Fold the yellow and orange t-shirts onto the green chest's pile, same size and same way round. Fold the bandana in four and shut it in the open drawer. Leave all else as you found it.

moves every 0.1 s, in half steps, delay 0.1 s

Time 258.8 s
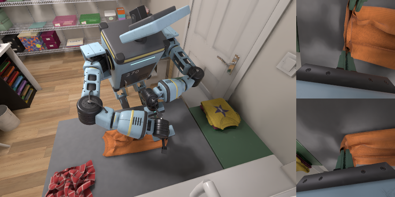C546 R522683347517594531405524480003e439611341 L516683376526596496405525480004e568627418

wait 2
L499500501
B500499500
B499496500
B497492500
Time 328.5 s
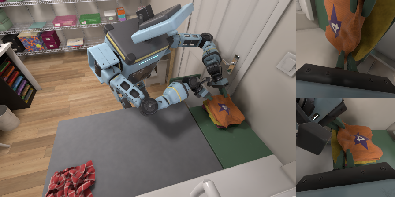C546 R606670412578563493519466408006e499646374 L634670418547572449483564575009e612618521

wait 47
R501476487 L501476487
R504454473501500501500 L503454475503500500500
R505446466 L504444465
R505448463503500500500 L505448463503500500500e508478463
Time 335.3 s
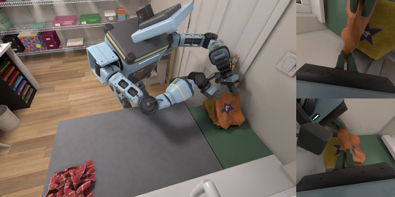C546 R609651398577563495519469407006e499636367 L637651403547574451483562577009e614612508

R508462452503500500500 L510460450504500501500
R508460452503500500500 L510458450503500500500
R508464452 L510462450503500500500
R510464448501500501500 L510464448
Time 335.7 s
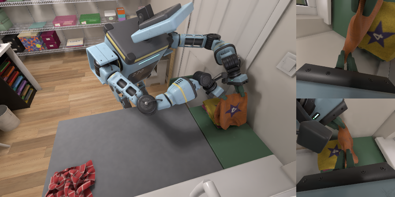C546 R611642386577563496519471406006e498629363 L639641391546575453483559579009e614607493

R510466448504500501500 L510466448503500500500e491476443
R505464449 L505464449
R501462450 L500462452503500500500
R494458452501498501500 L494460455503498500500
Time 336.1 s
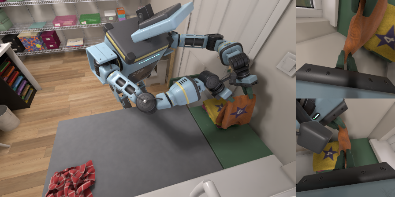C546 R612634374577564497519473406006e498623361 L640634380545577455483558580009e612603481

R491456455503496500500 L490456459503496500500
R486460455503496500500 L484458459501496499500
R477468455503496500500 L477466458501496499500
R467480453501494501500 L469480458500494500500
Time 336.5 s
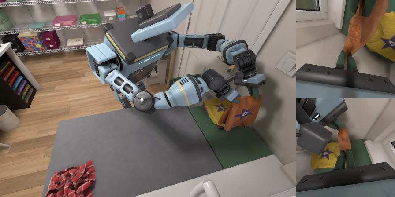C546 R609626365577564501522475406006e495618357 L637626371547577457481556580009e608598470

R459494456500490500500 L460494461500490500500
R452502458500490500500 L453500468500490500500
R449502461500490500500 L448500471500490500500e479488462
R447498465500490500500 L445500473500490500500e477486463
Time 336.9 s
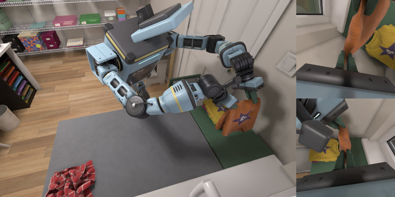C546 R601625356576564506527475407006e489620352 L629625364549577460475556579009e605597462

R446500466500492500500 L442500476500492500500
R446498466500492500500 L442498476500492500500
R446504466500490500500 L442502476500492500500
R447500465500490500500 L442500476500492500500
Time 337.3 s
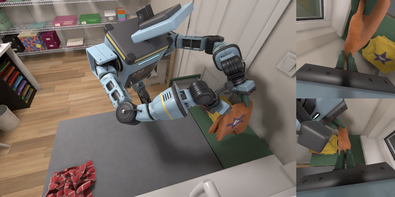C546 R589625349576564511533475409006e479623345 L616625359552577463470556577009e600595455

R446500466500490500500 L443500478500490500500
R446502466499490501500 L442502476500490500500
R447504465499490501500 L442506473500490500500
R447510465501492501500 L443508475500492500500
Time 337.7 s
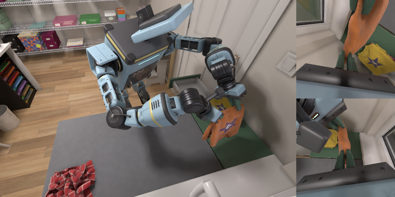C546 R578625341575564516540475412006e469624341 L604625353554577467465557575009e593594446

R446512466501492501500 L443512475503492500500
R448514468500490500500 L443514475500490500500e456496462
R449516469500490500500 L445516476500490500500
R449520469500490500500 L446518478500492500500
